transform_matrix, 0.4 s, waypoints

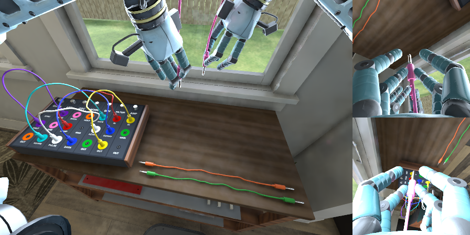R 525 -21 349, 6 38 -92, -97 -20 -14, 23, tips 19 -19 131, 19 20 131, -19 13 134, -19 -12 134. L 434 76 345, 31 -18 -93, 68 73 9, 26, tips 18 20 131, 19 -22 131, -19 -12 133, -19 12 133. Base. Camera 132 12 537, 66 12 -75, 18 -98 0
right matrix: 0.241 -0.969 0.055 0.525 -0.904 -0.203 0.376 -0.021 -0.354 -0.141 -0.925 0.349; gripper: 0.023; thumb: 0.019 -0.019 0.131; index: 0.019 0.020 0.131; middle: -0.019 0.013 0.134; ring: -0.019 -0.012 0.134
left matrix: -0.663 0.680 0.311 0.434 0.662 0.728 -0.181 0.076 -0.350 0.086 -0.933 0.345; gripper: 0.026; thumb: 0.018 0.020 0.131; index: 0.019 -0.022 0.131; middle: -0.019 -0.012 0.133; ring: -0.019 0.012 0.133
base: 0.000 0.000 0.000

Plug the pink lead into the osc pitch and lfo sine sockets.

right matrix: 0.241 -0.969 0.055 0.525 -0.904 -0.204 0.375 -0.021 -0.352 -0.140 -0.925 0.349; thumb: 0.019 -0.020 0.131; index: 0.019 0.021 0.131; middle: -0.019 -0.005 0.127; ring: -0.019 0.006 0.126
left matrix: -0.663 0.681 0.311 0.433 0.661 0.728 -0.183 0.076 -0.351 0.085 -0.933 0.345; gripper: 0.025; index: 0.019 -0.021 0.131; middle: -0.019 0.002 0.126; ring: -0.019 -0.002 0.127
base: -0.006 0.094 0.000
